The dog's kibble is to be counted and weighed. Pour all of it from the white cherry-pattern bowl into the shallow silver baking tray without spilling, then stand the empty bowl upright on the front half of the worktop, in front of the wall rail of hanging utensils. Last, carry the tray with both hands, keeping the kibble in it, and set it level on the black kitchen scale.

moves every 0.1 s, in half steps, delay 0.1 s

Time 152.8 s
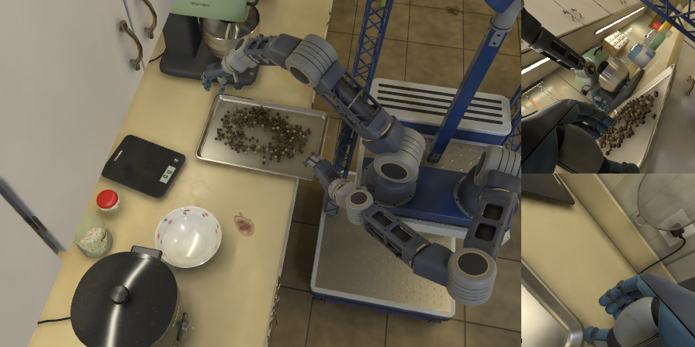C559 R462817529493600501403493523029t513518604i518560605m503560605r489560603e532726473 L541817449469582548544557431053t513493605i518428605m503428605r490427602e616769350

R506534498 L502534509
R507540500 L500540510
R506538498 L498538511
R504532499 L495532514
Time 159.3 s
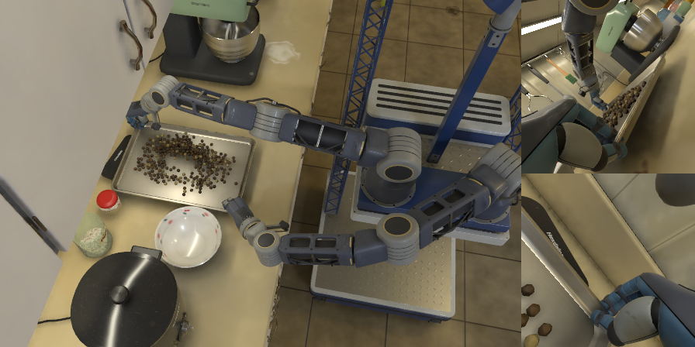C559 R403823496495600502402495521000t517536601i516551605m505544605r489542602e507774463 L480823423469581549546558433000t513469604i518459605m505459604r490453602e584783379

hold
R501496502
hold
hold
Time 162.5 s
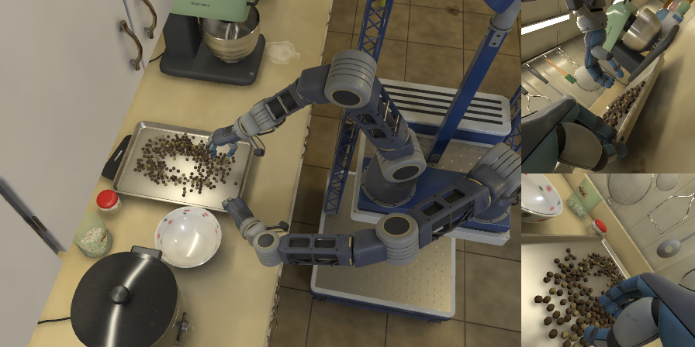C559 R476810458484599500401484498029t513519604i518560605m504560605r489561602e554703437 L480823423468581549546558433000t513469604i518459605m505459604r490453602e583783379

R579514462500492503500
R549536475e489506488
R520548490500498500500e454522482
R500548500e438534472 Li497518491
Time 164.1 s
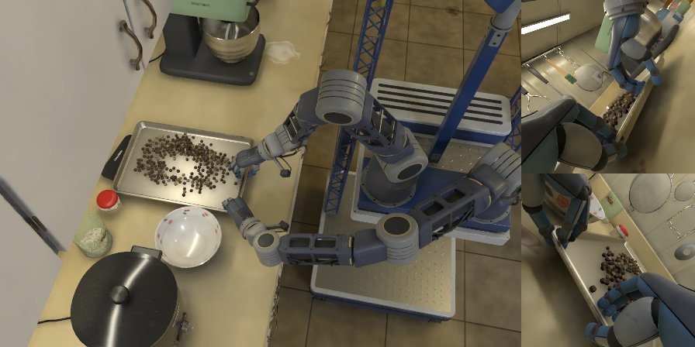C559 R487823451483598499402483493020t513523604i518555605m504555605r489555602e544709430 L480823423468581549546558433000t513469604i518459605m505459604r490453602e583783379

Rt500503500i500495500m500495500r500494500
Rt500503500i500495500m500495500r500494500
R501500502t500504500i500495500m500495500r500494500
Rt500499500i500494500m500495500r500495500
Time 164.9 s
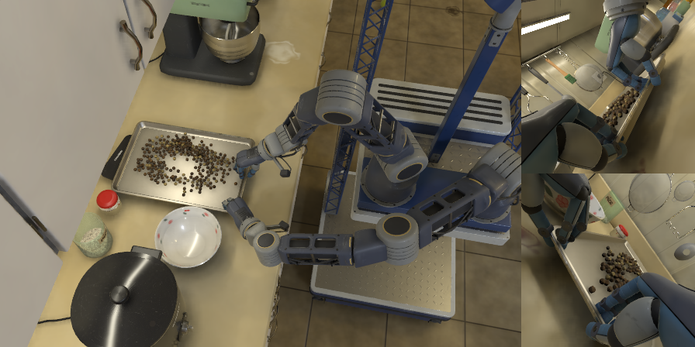C559 R487823451482598499402482493008t513523605i518545606m504543605r489543603e544709430 L480823423468581549546558433000t513469604i518459605m505459604r490453602e584783379

Rt505537481i498481489m500494495
Rt504534482
Rt504533482i501479489m501493496r500499499
Rt502533483
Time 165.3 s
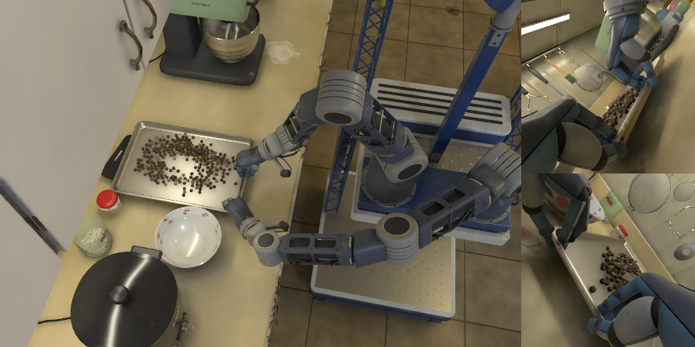C559 R487823451482598499402482493002t515529604i516544605m503542603r489540603e544709430 L480823423468581548546558433000t513469604i518459605m505459604r490453602e583783379

Ri499480489
hold
hold
R492500506 L493496508499496498500t501465479r500506497
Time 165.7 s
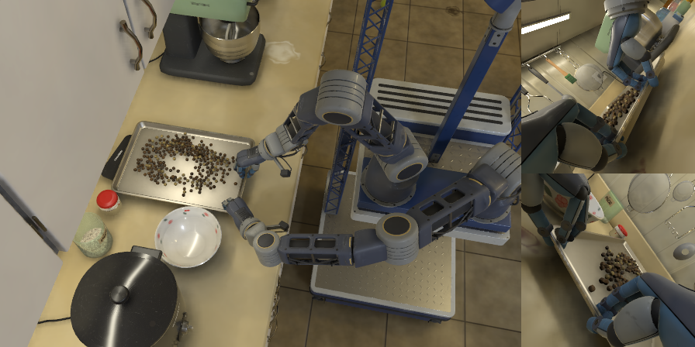C559 R487823451482598499402482493002t515528604i517544605m505542603r489539602e544709430 L480823423468581549546558433000t513469604i518459605m505459604r490453602e583783379

R481498512 L483496513499492498500
R472500516t500533482i499480490 L473496518500488500500
R466500518 L469498519500486500500
R463500521 L465498519500484500500
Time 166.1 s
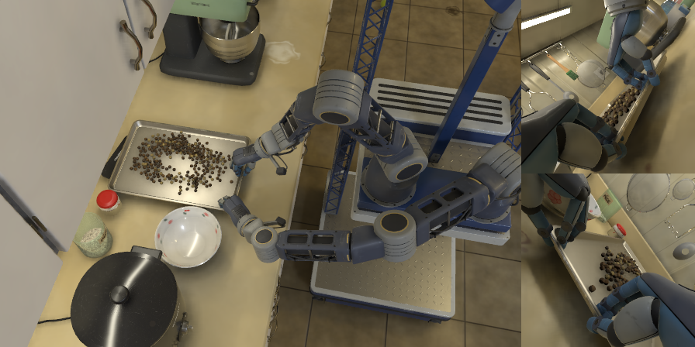C559 R482823453482598499402482493002t515528604i517544605m505542603r489539602e541711431 L476823426465582546551558436000t512469604i518459605m505459604r490452602e581784383

R463500521 L463496521500484500500i497517492m499506497
R463500521 L463496521500484500500
R464500522 L463498521499484498500
R466500521e485512519 L463498518499484498500
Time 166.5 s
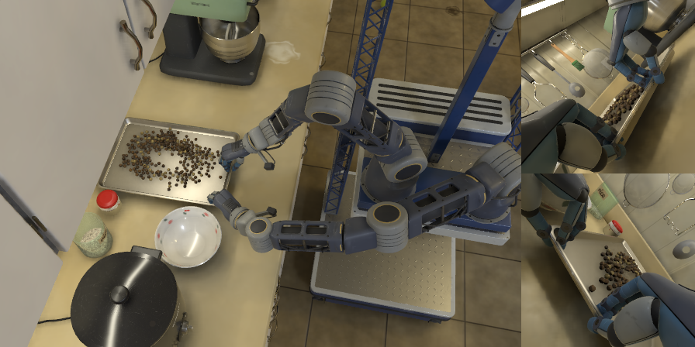C559 R475823457482598499402482493003t515529604i517544605m505543604r489540602e538713432 L468823429461581543556558441000t511469604i518459605m503459604r490451602e578784389

R469500519 L468496517498486501500
R475500517 L474496515498488501500t505464480i498515493m501506497
R484500512t500532483i499479489m499491495 L480496510500490500500
R494500509i499480490 L489496506
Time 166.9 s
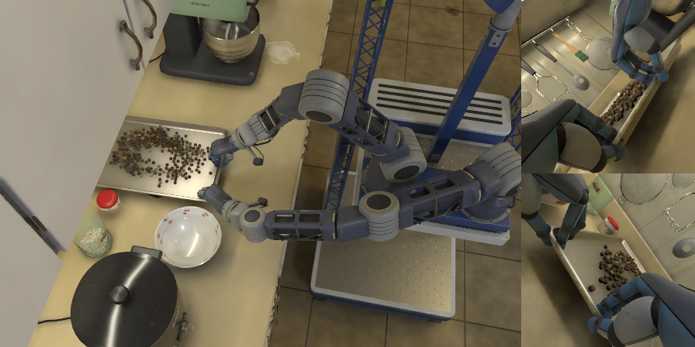C559 R467823461482598499402482493003t514529604i517545605m505543604r489540602e535715435 L461823433458582539562558446000t509470604i518460605m503458604r490450603e575786397

R497500510 Lt507464479r500510495
hold
hold
Rt498533482i498481490 Lt509463479
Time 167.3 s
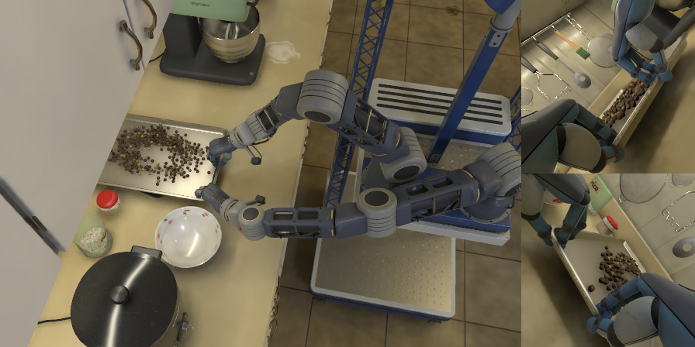C559 R467823461482598499402482493003t515528604i518544605m506542603r489540602e535716436 L460823434457582539563558448000t509470604i517461604m503459604r490449603e574787399

hold
hold
Lt509463479i499512494
Rt499526489i498486493m498494496 L500500503t507471486i499509495m500504498r500507497
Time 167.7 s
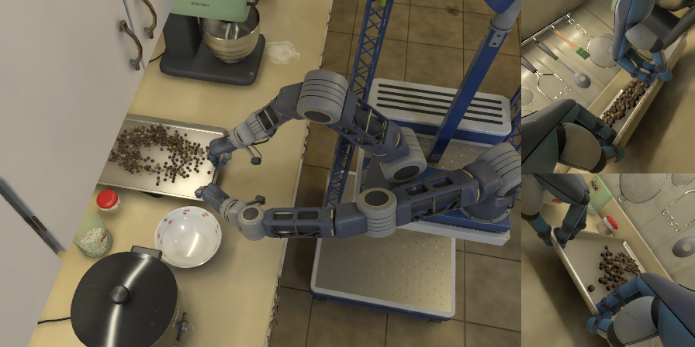C559 R467823461482598499402482493003t515528604i518544605m506542603r489540602e535716436 L460823434457582539563558448000t509470604i517461604m503459604r490449603e574787399

Rt499510497i499495498m499498499 Lt502489497i500503499m500501500r500503499
R502500503t500499500i499501500m501501500r500501500 L502498503t500501500i499499500m500499500r500499500
Rt499497500i499503500m502504501r500504500 Lt499503500i497498501m500497500r500497500
Rt499495500i500505500m501506501r500506500 Lt500504500i499495501m500495500r500495500
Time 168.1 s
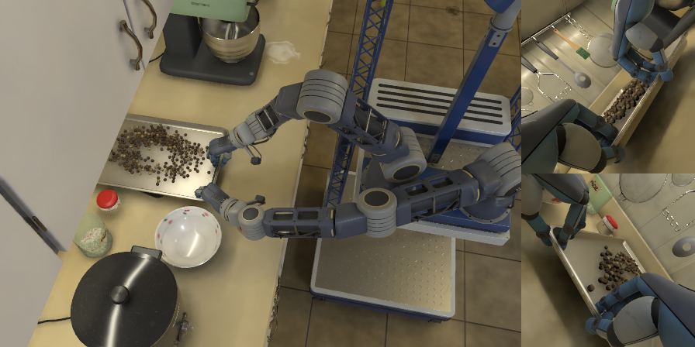C559 R467823461482598499402482493005t516526605i518545606m505542603r489540602e535716436 L460823434457581538563558448001t508472604i518460605m503458604r491448603e574786399

Rt498485499i500519499m501517501r499523501 Lt503515499i499477499m500485500r500487499
R502498503t498482500i501526499m500519502r500525501 Lt504521499i499468497m500481501r500482499
Rt498489500i500527498m499515501r500520500 Lt503513500i499476498r499489499
R504496502i499512499m498511501r501510499 L504496502t502505500i500489499m500488500r499496500
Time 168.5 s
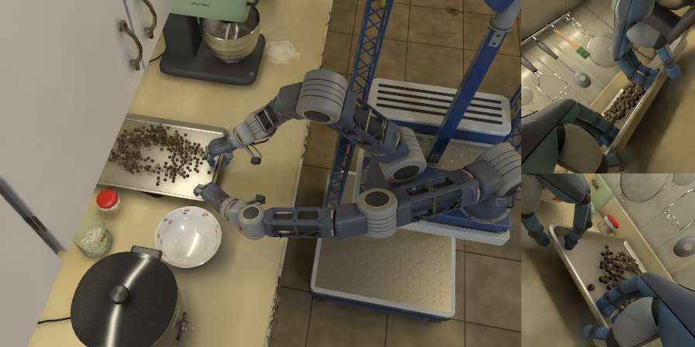C559 R467823461483599499402483493037t514512604i519564605m506559605r488562603e535716436 L460823434457582538563558448035t511487604i517438604m503442605r491434602e574786398

R511490502t499501500i499500501m498507500 L510490497t501498500i501500501m500494500r499501500
R521480501 L517482489t501498500i501502501
R525468503i500496501m499502500 L520468487
R524456505 L522456489
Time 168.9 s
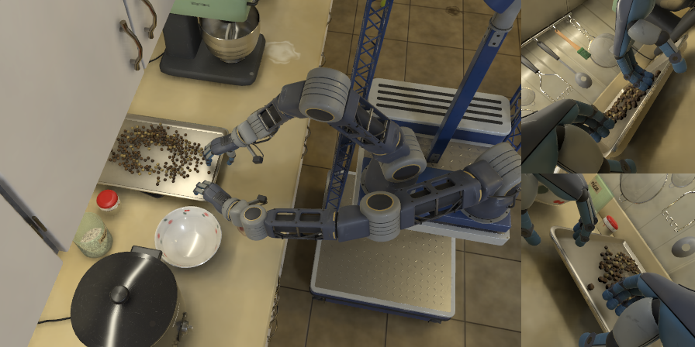C559 R469822461483598499402483493045t513511604i518570605m504567605r489568602e537714436 L461822432457582538563558448042t512488604i517433605m503434605r489433602e576784394

R529446505 L523444485
R536438505 L528438481
R545434506 L536434475
R552432506 L541432471
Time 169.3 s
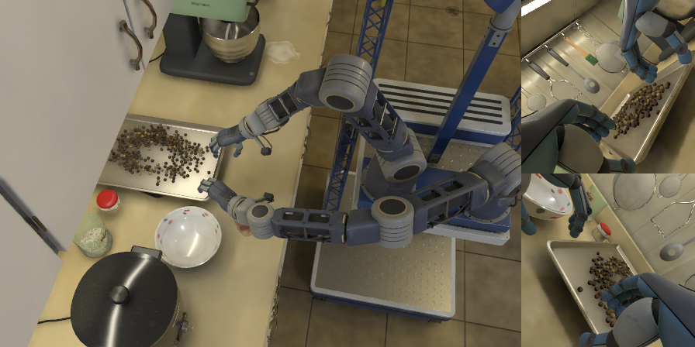C559 R475811462483598499402483493044t513511604i518568605m504568605r489568602e549706438 L466811429457582538563558448042t513488604i517434605m503434605r489433602e580774386

R555432506 L543432470
R550438507 L539436472
R539452505 L531450479
R525466503 L522466486
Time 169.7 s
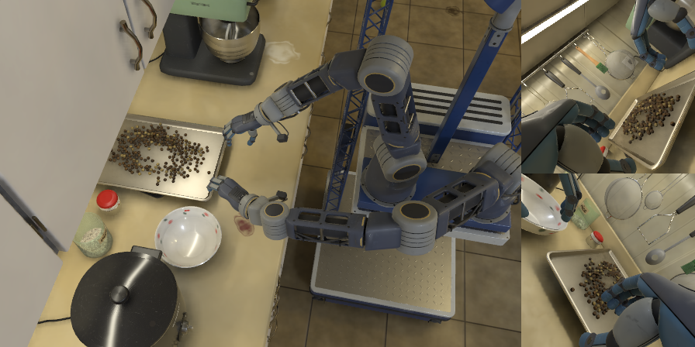C559 R486796463482598499402482493044t513511604i518568605m504568605r489568602e570697442 L475797422457582538563558448042t513488604i517434605m503434605r489433602e589761377

R512482503 L511482494
hold
L501498502
hold
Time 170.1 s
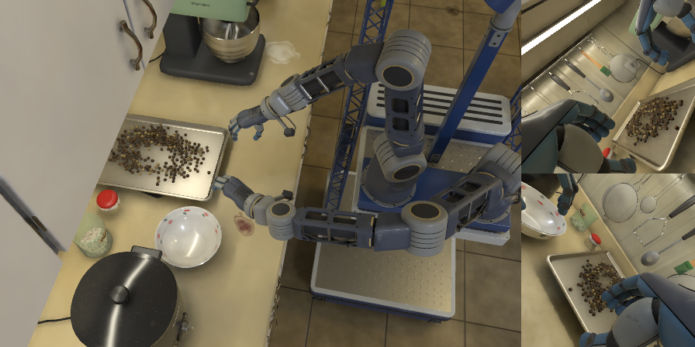C559 R489792463483598499402483493044t513511604i518568605m504568605r489568602e576695443 L477792420457582538563558448042t513488604i517434605m503434605r489433602e592758375

hold
hold
hold
hold
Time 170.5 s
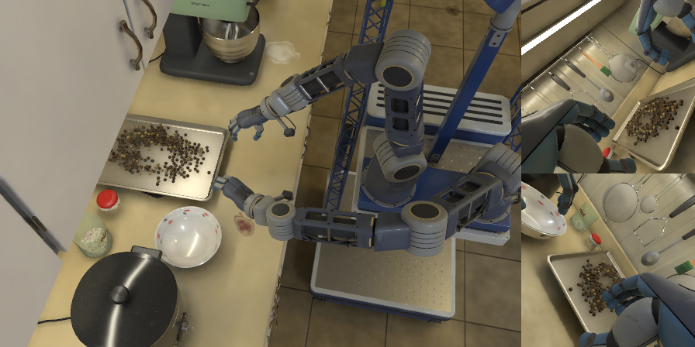C559 R489792463483598499402483493044t513511604i518568605m504568605r489568602e576695443 L477792419457582538563558448042t513488604i517434605m503434605r489433602e592758375

hold
hold
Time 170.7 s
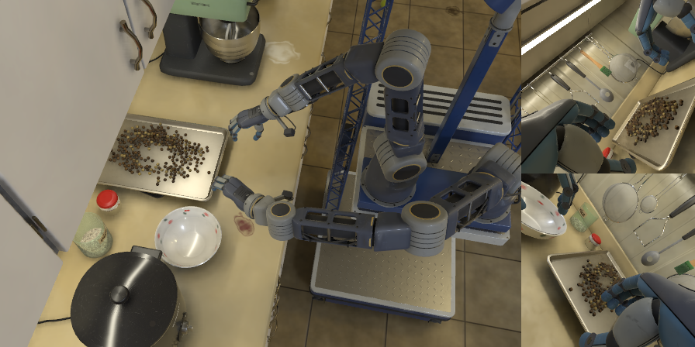C559 R489792463483598499402483493044t513511604i518568605m504568605r489568602e576695443 L477792419457582538563558448042t513488604i517434605m503434605r489433602e592758375

hold
hold
hold
hold
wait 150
done
